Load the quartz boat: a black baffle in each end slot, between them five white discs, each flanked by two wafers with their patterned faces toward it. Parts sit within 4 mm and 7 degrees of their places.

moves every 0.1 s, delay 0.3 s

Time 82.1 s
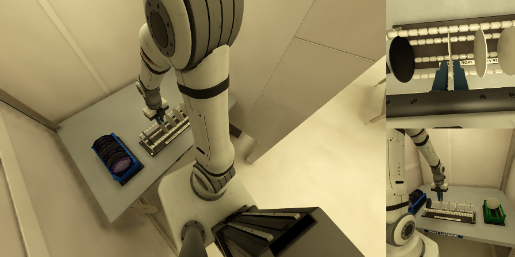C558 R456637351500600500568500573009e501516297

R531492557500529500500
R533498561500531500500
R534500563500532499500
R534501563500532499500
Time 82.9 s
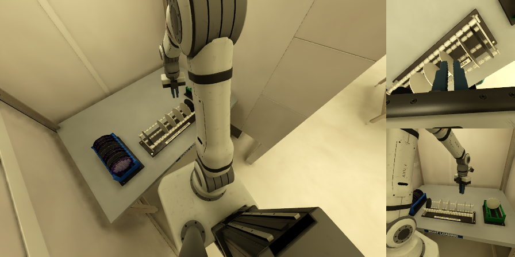C558 R478628391499600500599501510009e504522318

R534502563501531500500
R533505561501530500500
R530510556500528500500
R523519543500522499500
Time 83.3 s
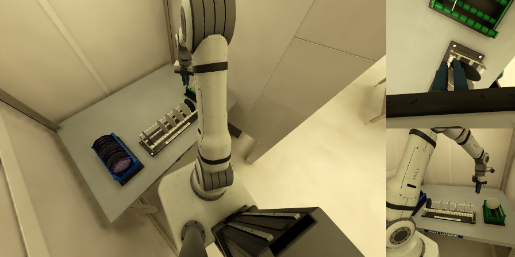C558 R492628416500600500594500466009e507531335

R515526528501515499500
R507529513
R502527504501502500500
R500524500
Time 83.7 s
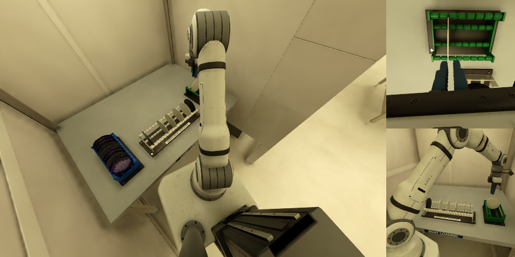C558 R503633436500600500577500436009e510543350

R499517500
R499510500
R499505500
R500501499
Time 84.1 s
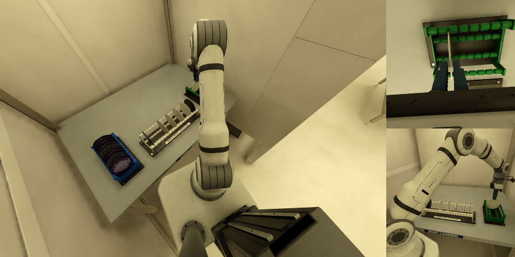C558 R505643438500600501574500433009e511547354

hold
hold
hold
R500500500500500500491
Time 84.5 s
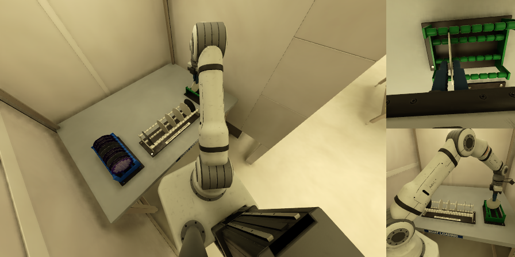C558 R504645438500600501574500433009e511547354

hold
hold
hold
hold
hold
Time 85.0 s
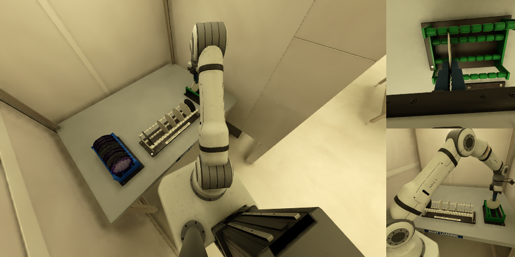C558 R504645438500600501574500433001e511547354

R500498500
R500492500
R500482500
R500464499
R500449500
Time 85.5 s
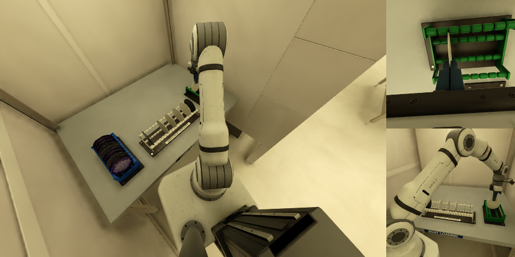C558 R504644438500600501574500432000e511547354

R500443500
R498448497500499500500
R493458489500495500500
R487468477499490500500
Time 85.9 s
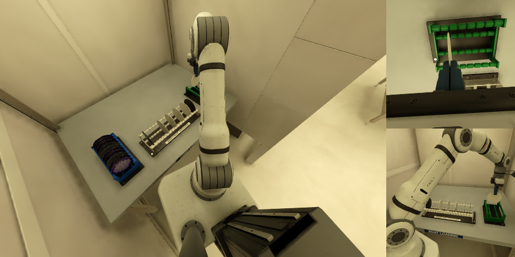C558 R504626438500600501574500433000e511542349

R478480461499483500500
R470489449500477500500
R466496442500474500500
R466498441500474500500
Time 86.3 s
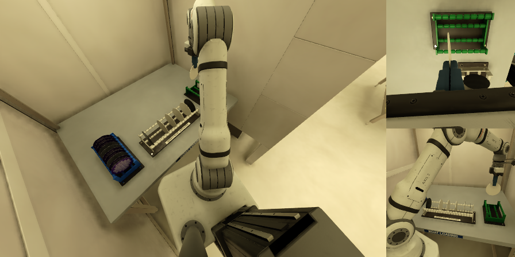C558 R499613430500600501582500443000e509534339

R466500442499474500500
R465500441499473500500
R465500441499473501500
R466499441500473501500
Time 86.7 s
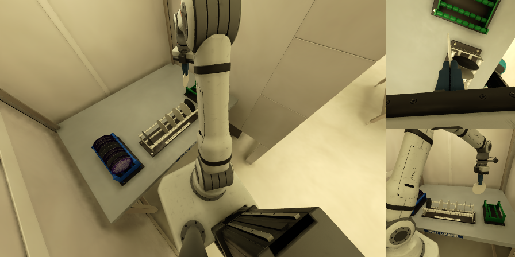C558 R485612406501600501597500477000e506523320

R466499441500474500500
R465500441499474500500
R465500442499473500500
R465500442499473500500
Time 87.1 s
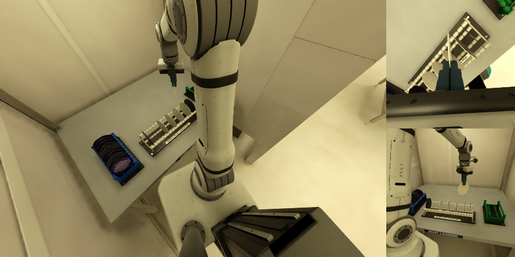C558 R471612382500600502599500514000e505517303

R465500441499473501500
R466503443499474501500
R469511448500476500500
R473521456500480500500
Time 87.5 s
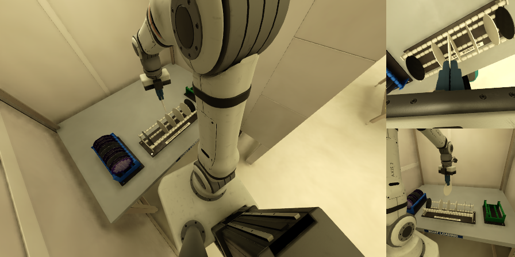C558 R457612358500600501587499550000e508514290

R482534471499487500500
R491543486499493500500
R496545496
R498541499
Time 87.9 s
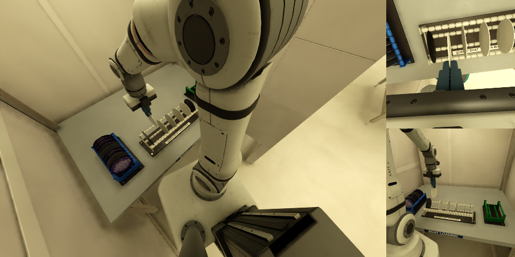C558 R446620341500600501569499572000e507514287

R500532500
R501523500
R500513500
R500506500
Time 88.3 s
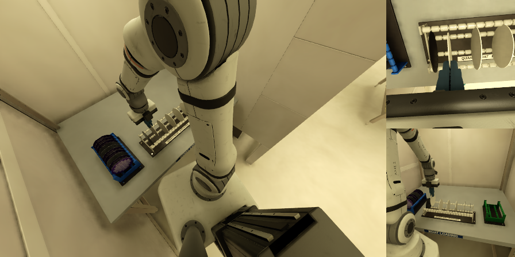C558 R445637339500600501567499574000e498516294

hold
hold
hold
R500501500500501500500
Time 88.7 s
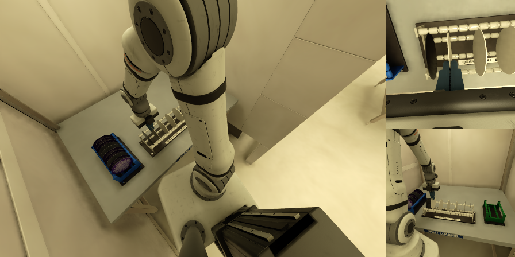C558 R445640339500600501567499574000e496517296

R500504500500502500500
R500506500
R500506500500501500500
R500505500
R500505500
R500506500
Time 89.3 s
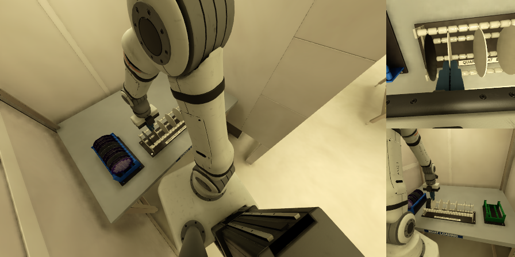C558 R445642339500600501569499573000e495517297

R500507500
R501505500
R501502500
hold
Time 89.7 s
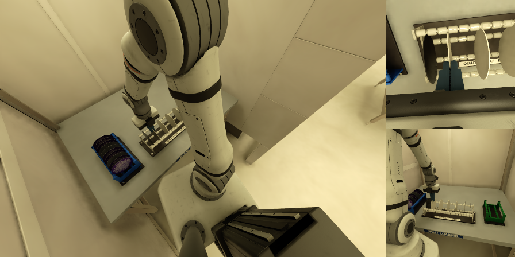C558 R445644339500600501569500572000e494518298

hold
R500500500500500500510
R500500500500500500509
hold
hold
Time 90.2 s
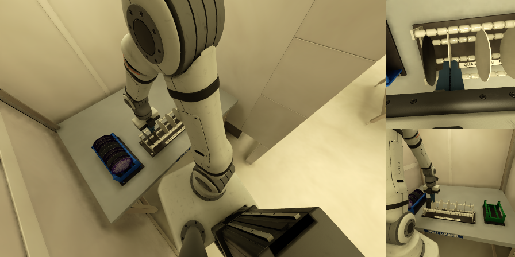C558 R445645339500600501569500573000e493518298

R500498500
R500492500
R500484500
R500473499
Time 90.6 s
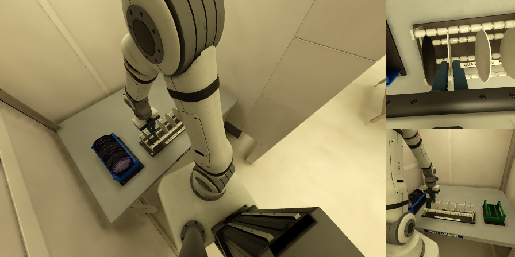C558 R445645339500600501569500573009e493518298

R498466497500497500500
R493468490500490500500
R488475482500482500500
R482485475500475500500
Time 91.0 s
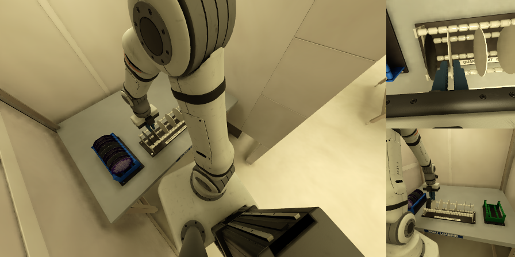C558 R445637339500600501569500573009e499516293

R480492471500470500500
R479498469500468500500
R479499469499468500500
R479500469499468500500
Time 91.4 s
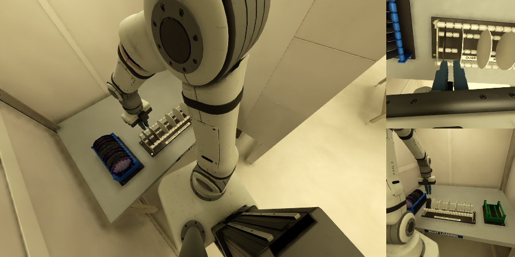C558 R440628331500600501546499589009e502515288

R478500469499468500500
R478500468500468500500
R478500468500469500500
R479500469499469500500
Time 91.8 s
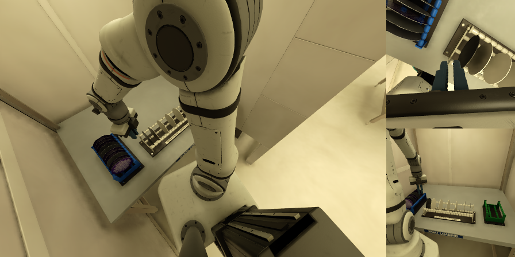C558 R431628318500600501502499600009e499515286

R478500469499468500500
R479502470499469501500
R480504472500472501500
R486508479500478500500
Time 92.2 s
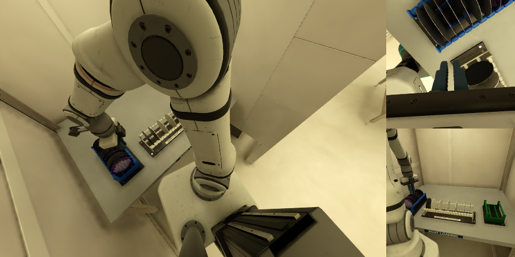C558 R422628306500600501459499591009e494516284

R490510486499486500500
R496512493499493500500
R499511498
R500510500
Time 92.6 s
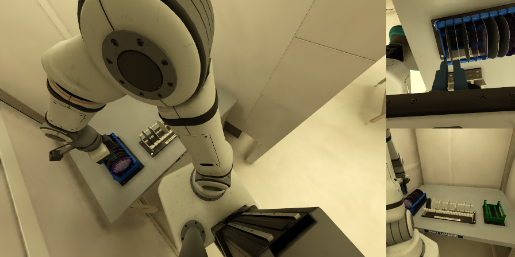C558 R415630295500600501429499570009e489517283

R500507500
R500504500
R500502500
hold
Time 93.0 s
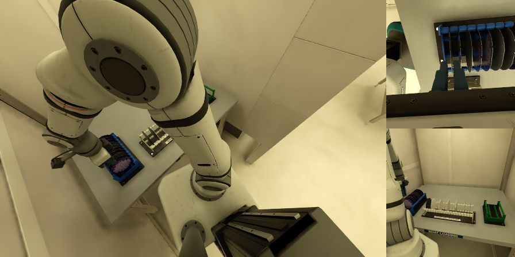C558 R414635294500600500426500567009e486518283

hold
hold
R501501501
R501503502
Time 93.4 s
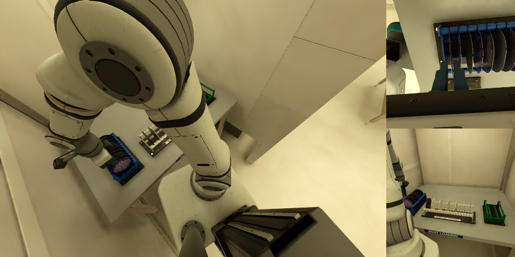C558 R414636294500600500426500568009e486518283

R501505503
R502506503
R501507502
R501508501
R500510500
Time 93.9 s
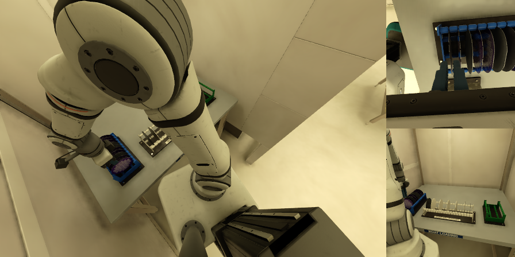C558 R415637295500600500426500568009e485518284

R500511500
R500512500
R500511500
R500509500
